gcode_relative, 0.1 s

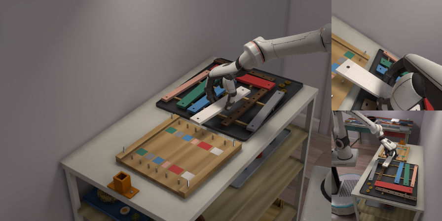R 557 -200 96, 3 -1 -100, 91 -42 3, 43, tips 21 33 176, 34 97 178, 9 97 177, -15 61 80, -31 60 72. Base. Camera 121 1349 1132, 33 -77 -55, -93 -37 -4

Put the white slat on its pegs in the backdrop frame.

G91 G1 X-1.8 Y24.1 Z-0.1 A0.0 B-0.1 C0.7 S28.4
